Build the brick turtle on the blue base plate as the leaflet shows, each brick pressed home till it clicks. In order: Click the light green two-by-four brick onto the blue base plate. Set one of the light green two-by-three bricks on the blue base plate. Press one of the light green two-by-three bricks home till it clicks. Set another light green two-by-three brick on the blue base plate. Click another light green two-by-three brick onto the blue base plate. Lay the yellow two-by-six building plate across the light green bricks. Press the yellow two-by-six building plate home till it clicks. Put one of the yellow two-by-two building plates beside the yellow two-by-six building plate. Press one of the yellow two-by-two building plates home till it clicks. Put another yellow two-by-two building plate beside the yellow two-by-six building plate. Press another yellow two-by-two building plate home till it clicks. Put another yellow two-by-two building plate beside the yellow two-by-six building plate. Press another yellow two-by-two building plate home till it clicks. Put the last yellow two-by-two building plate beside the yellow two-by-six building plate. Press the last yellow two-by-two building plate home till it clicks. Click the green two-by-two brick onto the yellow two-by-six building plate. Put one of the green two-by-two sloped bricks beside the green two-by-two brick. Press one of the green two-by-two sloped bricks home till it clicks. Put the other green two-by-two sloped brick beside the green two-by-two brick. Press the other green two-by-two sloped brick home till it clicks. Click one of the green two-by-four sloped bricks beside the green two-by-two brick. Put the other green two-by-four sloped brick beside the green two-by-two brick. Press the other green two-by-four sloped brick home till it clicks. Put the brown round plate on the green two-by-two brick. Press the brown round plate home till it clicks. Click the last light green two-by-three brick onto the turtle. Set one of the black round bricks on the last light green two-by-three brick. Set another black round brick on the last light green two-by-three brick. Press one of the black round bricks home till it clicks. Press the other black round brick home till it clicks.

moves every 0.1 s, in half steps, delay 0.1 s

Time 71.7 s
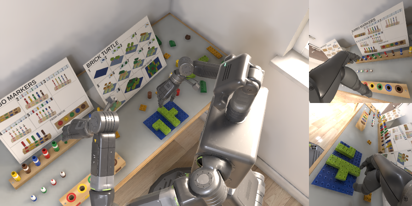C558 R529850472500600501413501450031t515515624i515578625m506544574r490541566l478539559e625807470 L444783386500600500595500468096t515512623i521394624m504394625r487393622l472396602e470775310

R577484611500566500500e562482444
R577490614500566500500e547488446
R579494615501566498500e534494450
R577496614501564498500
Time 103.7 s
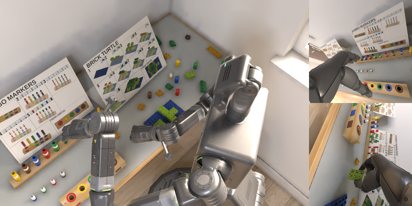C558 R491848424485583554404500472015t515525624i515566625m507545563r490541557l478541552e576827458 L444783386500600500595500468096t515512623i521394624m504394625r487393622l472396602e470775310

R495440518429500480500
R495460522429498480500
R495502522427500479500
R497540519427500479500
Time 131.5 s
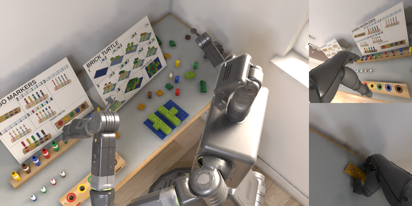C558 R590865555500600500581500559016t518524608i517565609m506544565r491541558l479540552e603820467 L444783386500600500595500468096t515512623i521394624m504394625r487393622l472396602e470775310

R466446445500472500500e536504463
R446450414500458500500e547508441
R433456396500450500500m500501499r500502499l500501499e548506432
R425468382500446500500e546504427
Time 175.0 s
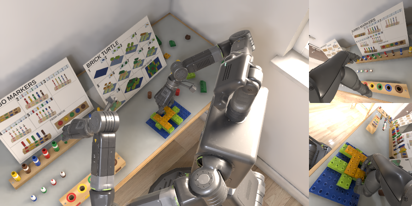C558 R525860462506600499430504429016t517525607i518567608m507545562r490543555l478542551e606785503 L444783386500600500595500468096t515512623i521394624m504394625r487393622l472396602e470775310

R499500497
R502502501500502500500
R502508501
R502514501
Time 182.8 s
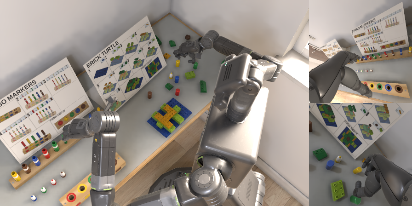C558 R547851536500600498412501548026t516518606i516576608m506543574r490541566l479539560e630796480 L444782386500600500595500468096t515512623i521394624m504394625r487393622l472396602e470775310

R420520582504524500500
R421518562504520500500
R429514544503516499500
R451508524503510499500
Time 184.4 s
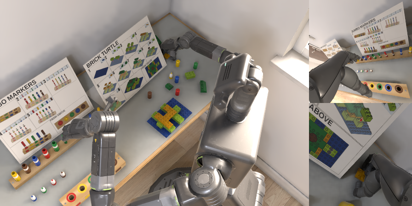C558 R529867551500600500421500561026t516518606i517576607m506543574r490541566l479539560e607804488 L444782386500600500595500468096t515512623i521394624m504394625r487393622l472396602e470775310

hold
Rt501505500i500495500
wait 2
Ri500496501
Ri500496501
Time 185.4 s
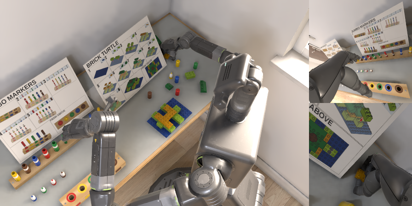C558 R529867551500600500421500561019t517521606i517566607m506543574r490541566l479539560e607804488 L444783386500600500595500468096t515512623i521394624m504394625r487393622l472396602e470775310

Ri501495500
Rt500501500i500499500
Rt501506499i501497498m500500499r500500499l500501499
Rt501510498i501493497m500500497r500500497l501500497
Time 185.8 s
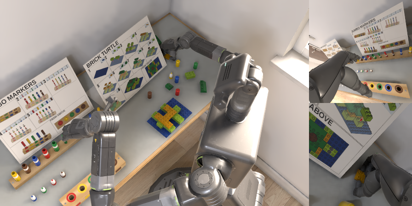C558 R529867551500600500421500561018t516520607i518563607m506543574r490541566l478539560e607804488 L444783386500600500595500468096t515512623i521394624m504394625r487393622l472396602e470775310

Rt501512497i502490495
Rm500500497r499500497l501501497
Rt500509496i502488494m500500497r499500497l501501497
Rm500500497
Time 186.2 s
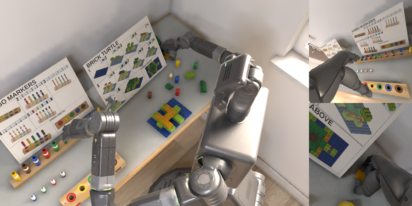C558 R529867551500600500421500561016t517523607i518565608m506543571r490541562l479540556e607804488 L444783386500600500595500468096t515512623i521394624m504394625r487393622l472396602e470775310

Rm500500497r500500497l500500498
hold
R498498499m500500497r500501497l500500498
R498484499
R504464497500498500500t499508496m500500497r500501498l500501498
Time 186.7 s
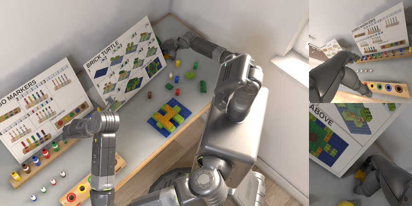C558 R529867551500600500421500561016t518524608i518565608m506543566r490541558l479540553e607804489 L444783386500600500595500468096t515512623i521394624m504394625r487393622l472396602e470775310

R523442492502490501500
R545428483500478500500
R565416467500468500500m500501499r500501499l500501499
R576408452500462500500e588446484
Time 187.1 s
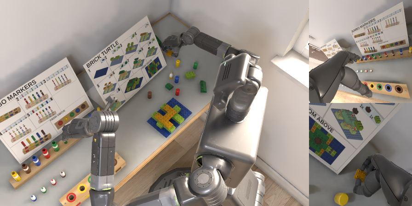C558 R535856549500600500415500553016t518523608i518565608m506543564r490542557l478541552e619795490 L444783386500600500595500468096t515512623i521394624m504394625r487393622l472396602e470775310

R581410434500460500500e587458465
R576414421498458499500
R570428404498456499500
R563438391498456499500e562498431
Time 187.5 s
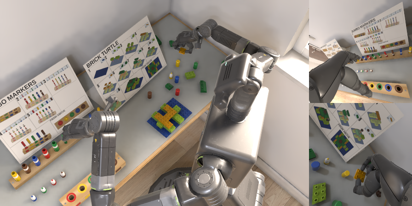C558 R550839536500600501404500528016t518523608i518565608m506544563r490542556l478542551e635788481 L444782386500600500595500468096t515512623i521394624m504394625r487393622l472396602e470775310

R552454378498458499500e547518421
R541468372498458499500e530536414
R527484365498458499500e523530419
R516496361498456499500e512538418
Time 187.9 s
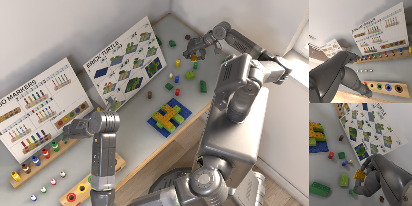C558 R560830512500600501400500499016t518523608i518565608m506544563r490542556l478542551e643793464 L444782386500600500595500468096t515512623i521394624m504394625r487393622l472396602e470775310

R501510362498456499500e508530430
R489522365498458499500
R474534366498458499500
R462544371498458499500
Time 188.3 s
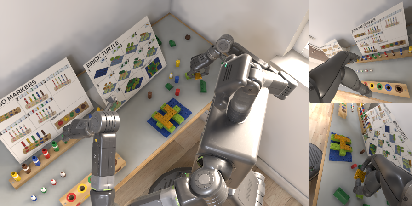C558 R560833485501600501405501470016t518523608i518565608m506544563r490542556l478542551e645797452 L444782386500600500595500468096t515512623i521394624m504394625r487393622l472396602e470775310

R450554382498458499500t498508495m500501499r500501499
R440560395498458499500e463540514
R431566409499460502500e448546529
R429566426499462502500e438544544
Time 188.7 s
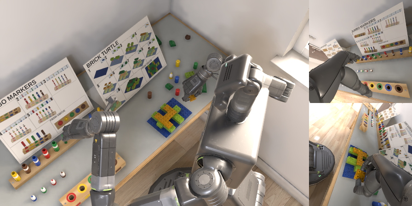C558 R551844462501600501418502443017t517524608i518565608m506545562r490543556l478542551e639803455 L444782386500600500595500468096t515512623i521394624m504394625r487393622l472396602e470775310

R436558445500468500500e438540544
R446546465500476500500
R467526480
R488508493499496502500
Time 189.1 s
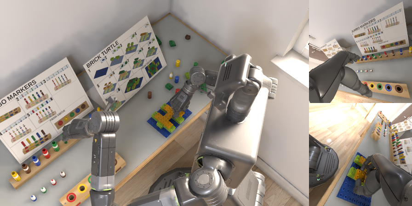C558 R539856452501600502431502428017t517524608i518565608m506545562r490543556l478542551e628810461 L444783386500600500595500468096t515512623i521394624m504394625r487393622l472396602e470775310

hold
hold
hold
R498486499
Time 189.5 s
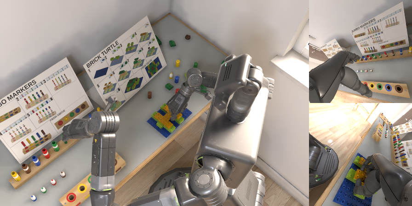C558 R538856451500600501431501427017t517524608i518565608m506545562r490543556l478542551e628810461 L444782386500600500595500468096t515512623i521394624m504394625r487393622l472396602e470775310

R495470497
R479460484501498498500
R458460464502496496500
R434474442504492497500e414548508
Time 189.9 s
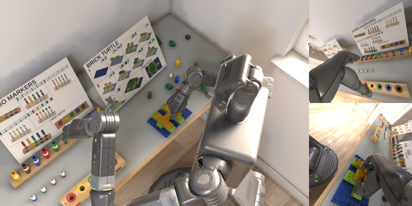C558 R536850449501600502432502427017t517524608i518565608m506545562r490543556l478542551e623812464 L444782386500600500595500468096t515512623i521394624m504394625r487393622l472396602e470775310

R414492427504492497500e391560492
R406514420504490497500e382560475
R408528421505490496500e386548466
R417542426504492497500e403538461
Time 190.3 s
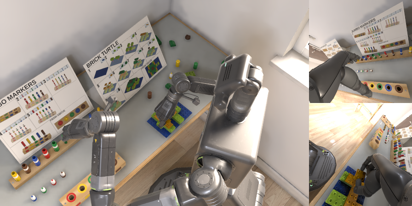C558 R519850435503600505437506423017t517524608i518565608m506545562r490543556l478542551e600824460 L444783386500600500595500468096t515512623i521394624m504394625r487393622l472396602e470775310

R429548437504492497500e423526461
R449550452501494498500t497508494
R463544467500494500500
R483528484
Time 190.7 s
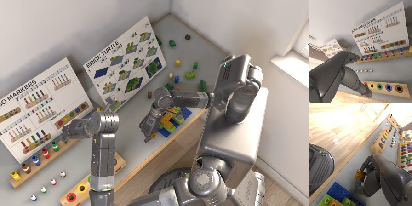C558 R506860423505600507441509420016t516524608i517566608m506545562r490543556l478542551e588827454 L444783386500600500595500468096t515512623i521394624m504394625r487393622l472396602e470775310

hold
hold
R502498501
hold
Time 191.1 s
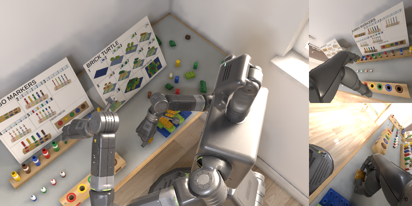C558 R504863422505600507442509419016t515524607i517566609m506545562r490543556l478542551e588828453 L444783386500600500595500468096t515512623i521394624m504394625r487393622l472396602e470775310

hold
hold
R501498503
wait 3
R503500499505500507500t499507496
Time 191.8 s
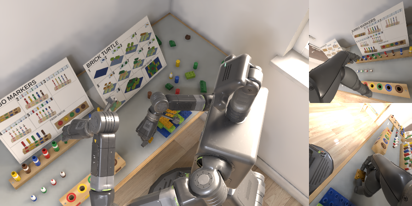C558 R504863422505600507442508419016t515524607i517566609m506545562r490543556l478542551e588828454 L444783386500600500595500468096t515512623i521394624m504394625r487393622l472396602e470775310

R503500499509500516500
R503508499
R503516499503500506500
R502516501
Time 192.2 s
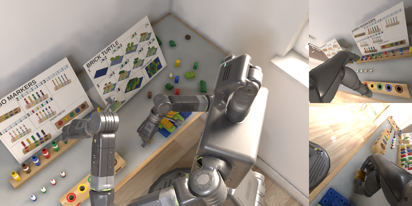C558 R504864422498599511441508419016t515524607i517566609m506545562r490543556l478542551e591827453 L444783386500600500595500468096t515512623i521394624m504394625r487393622l472396602e470775310

R502512501
hold
hold
hold
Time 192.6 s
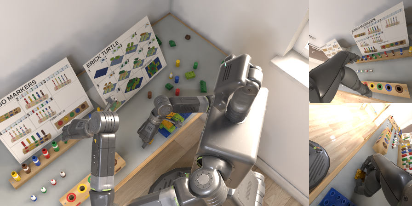C558 R504866422497599512441508420016t515524607i517566609m506545562r490543556l478542551e592827453 L444783386500600500595500468096t515512623i521394624m504394625r487393622l472396602e470775310

Rt500504498i501493497
Rt500499500i500499500
R500498500i500501500
Rt500498500i500502500
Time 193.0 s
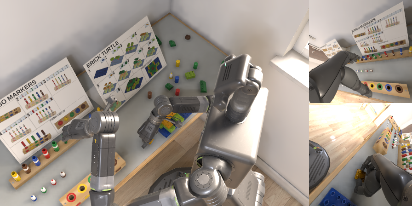C558 R504866422497599511441508420017t515524608i517566609m506545562r490543556l478542551e592827453 L444783386500600500595500468096t515512623i521394624m504394625r487393622l472396602e470775310

Rt500497500i500503500
Rt499496500i499506500m500499502r500499501l500499501
Rt500497499i499506499m500499506r500499502
Rt501499499r500498506l501498505
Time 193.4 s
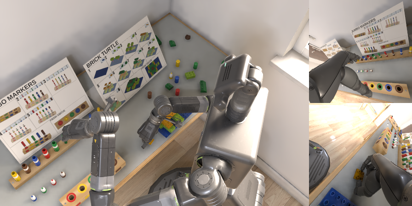C558 R504866422497599512441508420022t515520607i517571609m506545563r490543556l478541551e592827453 L444783386500600500595500468096t515512623i521394624m504394625r487393622l472396602e470775310

Rm500500506r500499504l501499504
Rt501501500m500500506r500497505
Rr500498503l501499503
Rm500500504r500499503
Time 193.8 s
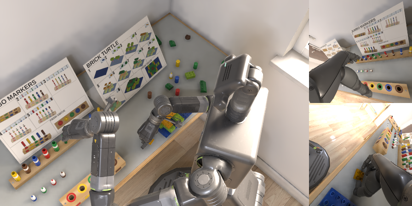C558 R504866422497599512441508420024t516520607i516574608m506544572r490540562l479540555e592827453 L444783386500600500595500468096t515512623i521394624m504394625r487393622l472396602e470775310

Rl500499503
Rr500500502
Rr500500502
Rr500501501l500501501
Rr500501501
hold
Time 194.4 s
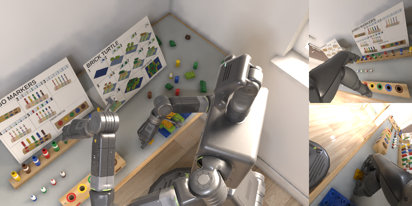C558 R504866422497599512441508420023t516520607i516574608m506544574r491540566l478539559e592827453 L444783386500600500595500468096t515512623i521394624m504394625r487393622l472396602e470775310

hold
R502460501
R502426501
R500436500e483502502
R500474500
